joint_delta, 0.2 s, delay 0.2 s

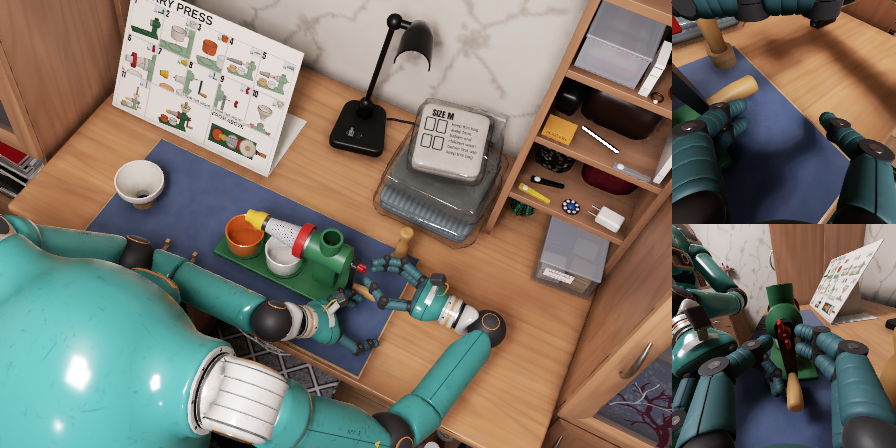R joints 34 42 9 67 127 -102 6, 461 -284 135, 0 100 0, 100 0 -9, 24, tips 0 -21 145, 12 20 147, -12 20 147. L joints 63 -7 -69 84 -6 -66 147, 402 -298 46, 61 -54 -57, -66 -75 0, 80, tips 0 49 145, 12 -48 147, -12 -48 147. Torso joints 437. Base. Camera -270 -451 1442, 51 18 -84, 45 -89 8

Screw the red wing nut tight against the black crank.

R493489494529497521520489t500506500i500493500m500492500 L500500500500500500500501t500501500i500500500m500500500 B500500500
